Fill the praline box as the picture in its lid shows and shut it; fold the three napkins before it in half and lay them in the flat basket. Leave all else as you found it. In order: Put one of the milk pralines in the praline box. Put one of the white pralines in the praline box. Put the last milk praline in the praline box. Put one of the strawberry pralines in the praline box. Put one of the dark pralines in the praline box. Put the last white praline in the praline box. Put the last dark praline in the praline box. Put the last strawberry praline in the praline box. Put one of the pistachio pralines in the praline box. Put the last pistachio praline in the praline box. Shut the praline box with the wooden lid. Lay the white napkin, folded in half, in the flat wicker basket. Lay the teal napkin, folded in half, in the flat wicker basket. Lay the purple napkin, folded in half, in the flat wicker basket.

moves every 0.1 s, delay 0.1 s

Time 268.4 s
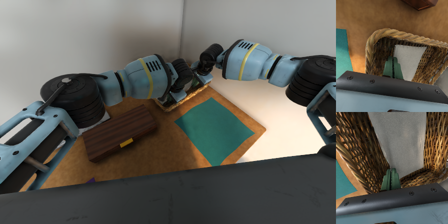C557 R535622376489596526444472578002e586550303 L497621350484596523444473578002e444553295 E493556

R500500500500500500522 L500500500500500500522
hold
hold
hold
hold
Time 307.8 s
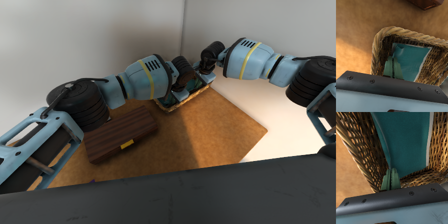C557 R539621373495598519443481580002e587550303 L501620346489598516443481580002e445556294 E493556

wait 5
R501500499 L501500499
R501500498501500500500 L501500498
R502500498 L501500498501500501500
R502501497501500501500 L502501497
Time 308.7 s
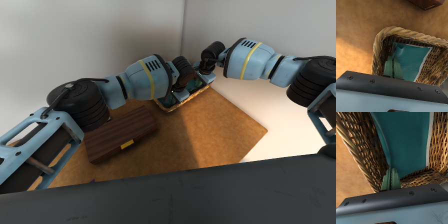C557 R539621373495598520443480580002e588550302 L501620346489598516443481580002e445556294 E493556

R503501497501500501500 L503501497502500501500
R503501497501500501500 L502501497
R502500497501500501500 L501500497501500501500
R501500498501500501518 L501500498500500501518
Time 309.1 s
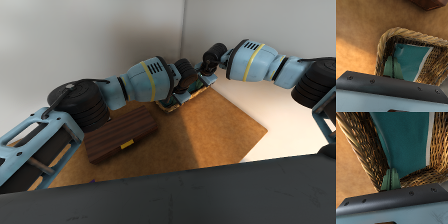C557 R540621371493597522443478580002e591550301 L502621344488598518443478579002e445557294 E493556

hold
hold
L500501500
hold
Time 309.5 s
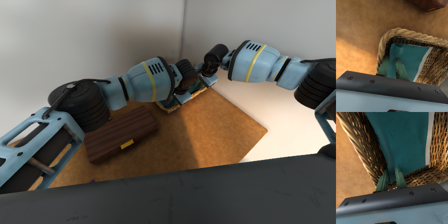C557 R540621371492597522444477579020e591550301 L503621344487597518444478579020e446557294 E493556

hold
L500500500
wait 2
R500499500 L500499500
R501498499499500499500 L501497499
R501495498 L501495498499500499500
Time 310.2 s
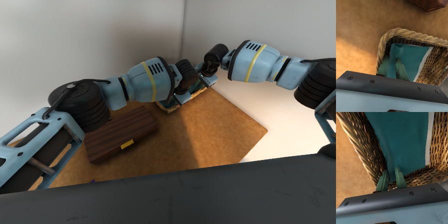C557 R540621371493597522443478579020e591550301 L503620344487597518444478579020e446556294 E493556

R501492498498500499504 L501492498498500498504
R501489499497500498500 L501489499497500498500
R499486501495500498513 L500486501496500497514
R498481503493500497500 L498481503494500496500
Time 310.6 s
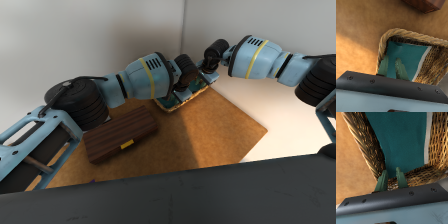C557 R540616371495598517443483580034e589548302 L503615344490599514443483580020e445555295 E493556

R497477505491500497509 L496477505493500495523
R495475505491499497500 L496476505493500494500
R495477504492499498503 L496478505493500495515
R497483503493500498500 L497483503495500497500
